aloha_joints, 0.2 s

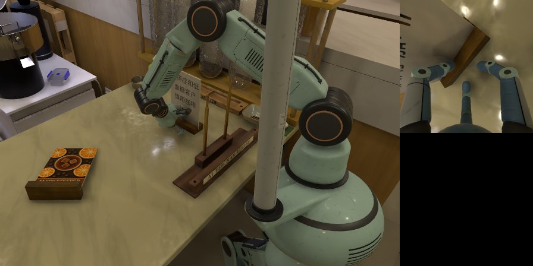R joints -39 48 96 -59 54 -32, 450 205 27, 32 -54 -78, -37 69 -63, 48, tips 0 -33 146, 27 16 146, -28 16 147. Torso joints 237. Base. Camera -435 560 749, 69 -36 -63, -43 -90 3
[-0.685, 0.845, 1.675, -1.033, 0.949, -0.563, 0.34, 0.000, -0.033, 0.146, 0.027, 0.016, 0.146, -0.028, 0.016, 0.147, 0.237, 0.000, 0.000, 0.000]

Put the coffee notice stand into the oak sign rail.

[-0.701, 0.820, 1.674, -1.009, 0.970, -0.583, 0.35, 0.000, -0.033, 0.146, 0.028, 0.016, 0.146, -0.028, 0.016, 0.147, 0.237, 0.000, 0.000, 0.000]
